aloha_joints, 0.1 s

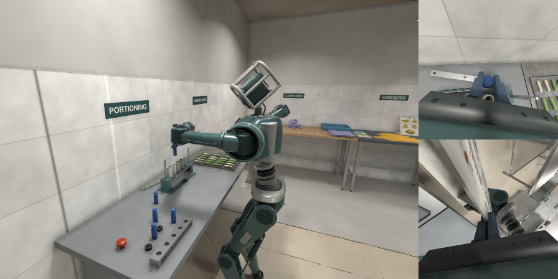R joints 58 121 -87 119 -51 92 -92, 108 -409 188, -40 61 -68, -87 -1 50, 2. L joints 92 9 -94 83 53 -67 -112, 600 -58 242, 66 -17 -73, -26 -97 -1, 21. Torso joints 426. Base. Camera -145 1074 638, 38 -89 -25, -92 -39 1
[1.610, 0.163, -1.644, 1.452, 0.923, -1.167, -1.952, 0.20, 1.013, 2.107, -1.521, 2.072, -0.887, 1.605, -1.600, 0.02, 0.426, 0.000, 0.000, 0.000]

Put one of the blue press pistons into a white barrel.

[1.631, 0.075, -1.664, 1.451, 0.943, -1.171, -1.912, 0.15, 1.012, 2.109, -1.514, 2.073, -0.883, 1.613, -1.595, 0.00, 0.423, 0.000, 0.000, 0.000]
